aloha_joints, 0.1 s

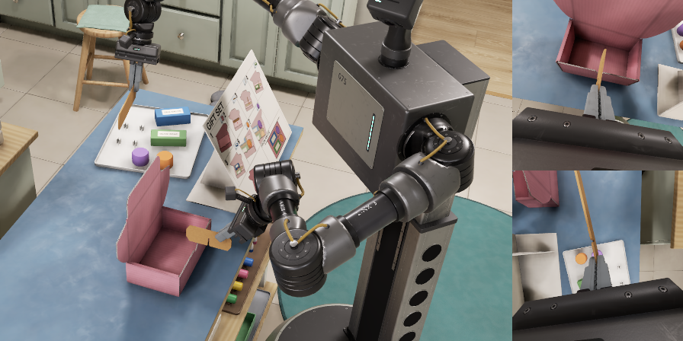R joints 124 72 -119 98 -73 18 -121, 518 -494 267, 22 25 -94, 85 -52 6, 2. L joints 75 14 -92 127 -76 -51 -29, 460 -9 135, 46 -42 -78, -67 -74 1, 2. Torso joints 791. Base. Camera 1001 1154 1365, -37 -69 -62, -91 42 7
[1.316, 0.241, -1.599, 2.209, -1.328, -0.891, -0.507, 0.02, 2.165, 1.249, -2.075, 1.711, -1.271, 0.314, -2.111, 0.02, 0.791, 0.000, 0.000, 0.000]

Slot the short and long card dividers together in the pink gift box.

[1.316, 0.242, -1.598, 2.209, -1.327, -0.892, -0.509, 0.00, 2.180, 1.171, -2.014, 1.780, -1.303, 0.334, -1.940, 0.00, 0.791, 0.000, 0.000, 0.000]
